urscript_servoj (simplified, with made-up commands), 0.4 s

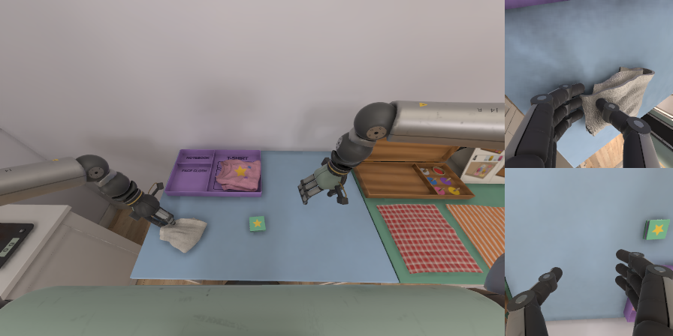R joints 109 53 -116 127 -71 5 65, 422 -228 929, 0 8 -100, -12 99 8, 82, tips 0 -51 145, 23 49 147, 0 49 147, -23 49 147. L joints 94 73 -125 108 -54 17 -168, 374 328 806, -16 -41 -90, -33 -83 44, 19, tips 0 20 145, 23 -15 147, 0 -17 146, -23 -15 147. Torso joints 731. Base. Head 0 52. Camera 130 1 1451, 62 0 -79, 0 -100 0
right: servoj([1.9107, 0.9262, -2.0215, 2.2103, -1.2366, 0.0816, 1.1322])
right: rq_move(89)
right: set_thumb([0.000, -0.051, 0.145])
right: set_index([0.023, 0.049, 0.147])
right: set_middle([0.000, 0.049, 0.147])
right: set_ring([-0.023, 0.049, 0.147])
left: servoj([1.6366, 1.2689, -2.1750, 1.8913, -0.9502, 0.2998, -2.9342])
left: rq_move(216)
left: set_thumb([0.000, 0.020, 0.145])
left: set_index([0.023, -0.015, 0.147])
left: set_middle([0.000, -0.017, 0.146])
left: set_ring([-0.023, -0.015, 0.147])
set_torso([0.731])
set_base([0.000, 0.000, 0.0000])
set_head([-0.0015, 0.9013])

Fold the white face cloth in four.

right: rq_move(90)
left: servoj([1.6277, 1.2692, -2.1726, 1.9049, -0.9386, 0.2874, -2.9173])
left: rq_move(239)
left: set_thumb([0.000, 0.013, 0.145])
left: set_index([0.023, -0.008, 0.147])
left: set_middle([0.000, -0.011, 0.146])
left: set_ring([-0.023, -0.008, 0.147])
set_base([0.000, 0.000, 0.0004])
